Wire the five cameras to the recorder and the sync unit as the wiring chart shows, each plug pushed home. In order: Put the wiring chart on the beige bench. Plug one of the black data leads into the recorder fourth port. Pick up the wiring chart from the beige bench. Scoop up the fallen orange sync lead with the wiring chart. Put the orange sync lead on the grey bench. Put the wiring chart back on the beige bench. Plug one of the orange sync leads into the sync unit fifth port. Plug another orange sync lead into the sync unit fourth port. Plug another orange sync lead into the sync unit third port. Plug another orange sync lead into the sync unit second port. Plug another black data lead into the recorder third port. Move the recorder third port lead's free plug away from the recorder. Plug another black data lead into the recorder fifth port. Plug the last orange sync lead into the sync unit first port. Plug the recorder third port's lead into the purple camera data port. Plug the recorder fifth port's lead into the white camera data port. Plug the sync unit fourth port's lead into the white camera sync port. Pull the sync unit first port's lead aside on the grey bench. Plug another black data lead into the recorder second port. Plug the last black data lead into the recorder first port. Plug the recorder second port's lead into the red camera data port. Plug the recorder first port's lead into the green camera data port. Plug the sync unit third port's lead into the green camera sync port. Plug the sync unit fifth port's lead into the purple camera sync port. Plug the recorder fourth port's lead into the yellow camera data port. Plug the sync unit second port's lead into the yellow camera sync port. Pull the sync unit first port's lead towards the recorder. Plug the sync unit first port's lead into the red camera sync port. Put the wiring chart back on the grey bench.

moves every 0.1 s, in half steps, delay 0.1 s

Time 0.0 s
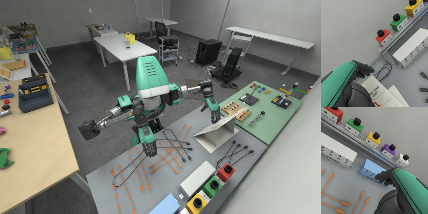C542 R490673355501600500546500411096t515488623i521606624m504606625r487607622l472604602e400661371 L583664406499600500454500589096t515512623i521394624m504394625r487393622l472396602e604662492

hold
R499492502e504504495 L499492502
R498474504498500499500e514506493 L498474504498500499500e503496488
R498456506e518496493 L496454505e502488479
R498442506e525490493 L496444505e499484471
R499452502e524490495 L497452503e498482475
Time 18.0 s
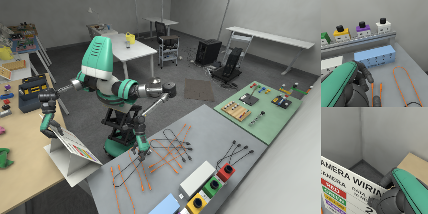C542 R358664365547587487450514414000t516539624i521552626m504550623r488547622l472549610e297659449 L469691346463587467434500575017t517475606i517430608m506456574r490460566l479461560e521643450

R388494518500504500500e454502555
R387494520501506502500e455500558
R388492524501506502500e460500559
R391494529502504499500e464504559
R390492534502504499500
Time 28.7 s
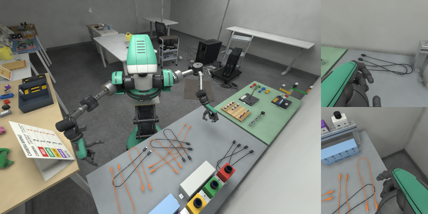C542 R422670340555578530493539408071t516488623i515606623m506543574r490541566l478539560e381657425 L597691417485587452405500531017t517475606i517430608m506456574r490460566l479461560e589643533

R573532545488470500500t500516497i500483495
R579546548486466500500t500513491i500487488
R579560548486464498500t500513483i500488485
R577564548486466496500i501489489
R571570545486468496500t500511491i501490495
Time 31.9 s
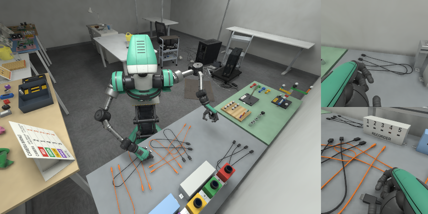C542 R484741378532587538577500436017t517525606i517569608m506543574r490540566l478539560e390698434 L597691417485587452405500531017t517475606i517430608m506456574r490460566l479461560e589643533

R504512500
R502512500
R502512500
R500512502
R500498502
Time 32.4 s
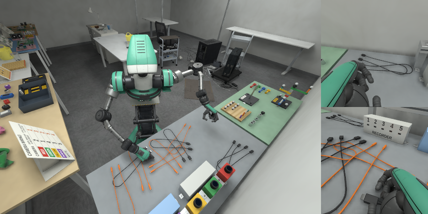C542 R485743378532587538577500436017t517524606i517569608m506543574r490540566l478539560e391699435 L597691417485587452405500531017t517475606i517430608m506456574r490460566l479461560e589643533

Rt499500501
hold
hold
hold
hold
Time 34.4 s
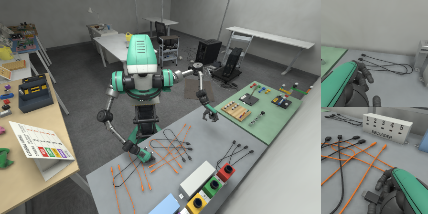C542 R487745377532587538577500436017t517524607i517569607m506543574r490540566l478539560e395700434 L597691417485587452405500531017t517475606i517430608m506456574r490460566l479461560e589643533

R500500502
hold
Rt500504500i500497500
Rt501505500i501495500
R500502500
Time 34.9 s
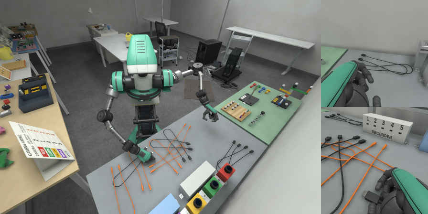C542 R487745377532587538577500436015t517526607i517568608m506543574r490540566l478539560e394700434 L597691417485587452405500531017t517475606i517430608m506456574r490460566l479461560e589643533

Rt500503500i500495500
R500502500i500495500
Rt499502500i500495500
Rt500502500i501495500
R500504502t499499500i500499500
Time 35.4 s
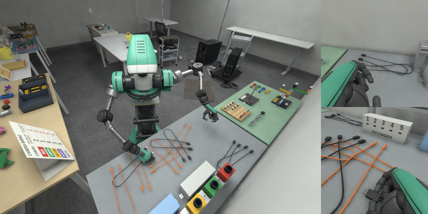C542 R487745377532587538577500436007t518530607i518561608m506543574r490540566l478539560e395700434 L597691417485587452405500531017t517475606i517430608m506456574r490460566l479461560e589643533

Rt500502499i501498499m500500499r500500499l500500499
Rt500505497i501496497m500500497r500500497l501500497
Rt500506497i501494497
R500502500t500505498m500500497r500500497
Rt501506498i501492497m500500497r500500497l501501497
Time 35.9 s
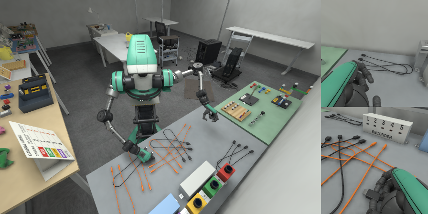C542 R487745377532587538577500436006t518532606i519561607m506543572r490540563l479539557e394700434 L597691417485587452405500531017t517475606i517430608m506456574r490460566l479461560e589643533

Rt500506498m500500497
Rm500500497r500500497
Rm500500497r500500497l500500498
hold
Rm500500497r500501497l500500498
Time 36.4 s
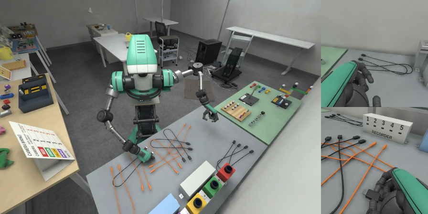C542 R487745377532587538577500436005t518532606i518561608m506544567r490540559l479540554e395700434 L597691417485587452405500531017t517475606i517430608m506456574r490460566l479461560e589643533

hold
R500500500
R500498500t501508496i502490495m500501498r499501499l500501499
R500494500t501509496
R498482500t501505497i501492496r499501499
R498466500502502498500t500503499i500495498m500501499r500501499l500501499
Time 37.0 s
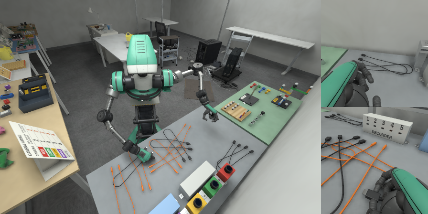C542 R487744377532587538577500436006t518532606i519561608m506544563r490542557l479541551e394700434 L597691417485587452405500531017t517475606i517430608m506456574r490460566l479461560e589643533

R496448498505502495500r500502499
R495432493511504491500
R487414488516508486500r500501500
R482398486523512481500
R474386481525516477500
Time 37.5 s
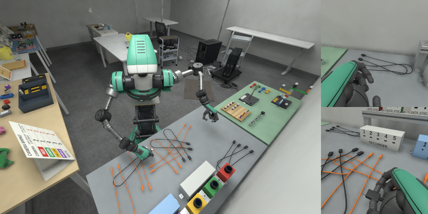C542 R485728376540581543574500433006t518532607i518561608m506545563r490543556l478542551e392697433 L597691417485587452405500531017t517475606i517430608m506456574r490460566l479461560e589643533

R471382476525518475500t501504498i501494497e477474493
R467382474525518475500t501505497i501493496
R465382471524516473500t501506497i501492496
R465382471524516473500t500503498i501495497
R465384473522518472500i501494497
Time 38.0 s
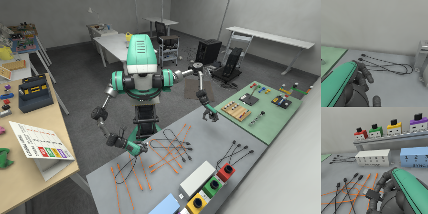C542 R479698370562559551563500423006t518532606i518561608m506545563r490543556l478542551e387691431 L597691417485587452405500531017t517475606i517430608m506456574r490460566l479461560e589643533

R465384473522518470500
R467384476520516470500
R469384478520516470500e486480496
R472384480518518470500e484480496
R474382483518518468500e486482498
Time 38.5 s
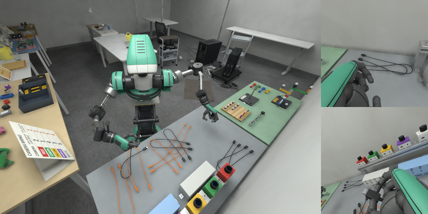C542 R471668364581532548551500414006t518532606i518561608m506545563r490543556l478542551e384687430 L597691417485587452405500531017t517475606i517430608m506456574r490460566l479461560e589643533

R478382485516516468500
R479378487513518473500
R483374492508518483500
R487370494503518492500
R490368497500518498500
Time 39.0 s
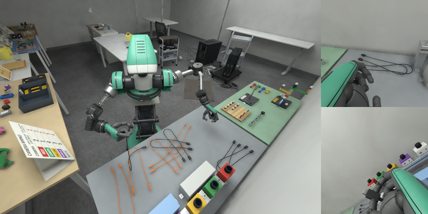C542 R466636360592509538538500407006t518532606i518561608m506545563r490543556l478542551e381681429 L597691417485587452405500531017t517475606i517430608m506456574r490460566l479461560e589643533

R492366499500520500500e494424483
R494366501500520500500e498418486
R494366501500518500500e506414487
R496364503500518500500
R498366504500520500500
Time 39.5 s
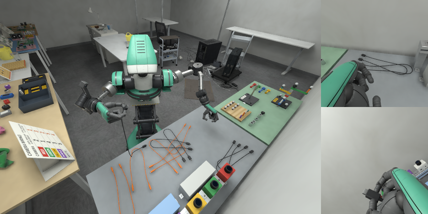C542 R464603359597509523523500403006t518532606i518561608m506545563r490543556l478542551e381662425 L597691417485587452405500531017t517475606i517430608m506456574r490460566l479461560e589643533

R499364506498520500500t500504498
R501366506500518500500t500505498i501492496
R501368508500518500500t501506497
R501382506500518500500t501507497i502491495
R501400504498516500500t501508496i502490494
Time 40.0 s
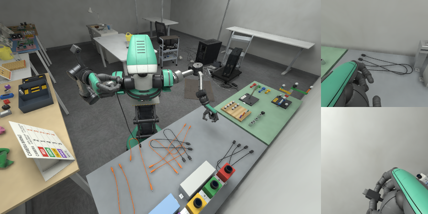C542 R464570360599509508508501400006t518532606i518561608m506545563r490543556l478542551e389639424 L597691417485587452405500531017t517475606i517430608m506456574r490460566l479461560e589643533

R502434502500510500500i502489494
R500470502500506500500
Rt501507497i502491495
Rt500504498i501494497
Rt500502498
